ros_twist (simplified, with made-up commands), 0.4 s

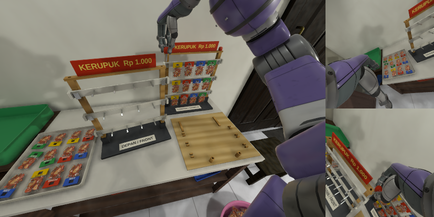R 542 -293 1184, 4 0 -100, 99 12 4, 13, tips 15 30 124, 22 60 125, 4 57 126, -13 54 122. L 356 343 1139, 0 0 -100, -100 0 0, 96, tips 15 12 123, 21 -106 124, 4 -106 125, -13 -107 122. Base. Head -32 40. Camera 173 -45 1272, 65 -41 -64, -53 -85 0

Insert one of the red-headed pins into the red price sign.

right_twist: {linear: {x: 0.037, y: 0.021, z: -0.033}, angular: {x: 0.00, y: 0.00, z: 0.00}}
right_gripper: {position: 0.000}
right_thumb: {thumb_x: 0.000, thumb_y: 0.000, thumb_z: 0.000}
right_index: {index_x: 0.000, index_y: 0.000, index_z: 0.000}
right_middle: {middle_x: 0.000, middle_y: 0.000, middle_z: 0.000}
right_ring: {ring_x: 0.000, ring_y: 0.000, ring_z: 0.000}
left_twist: {linear: {x: 0.000, y: 0.000, z: 0.000}, angular: {x: 0.00, y: 0.00, z: 0.00}}
left_gripper: {position: 0.096}
left_thumb: {thumb_x: 0.000, thumb_y: 0.000, thumb_z: 0.000}
left_index: {index_x: 0.000, index_y: 0.000, index_z: 0.000}
left_middle: {middle_x: 0.000, middle_y: 0.000, middle_z: 0.000}
left_ring: {ring_x: 0.000, ring_y: 0.000, ring_z: 0.000}
cmd_vel: {linear: {x: 0.000, y: 0.000}, angular: {z: 0.000}}
head: {pan: 0.00, tilt: 0.00}
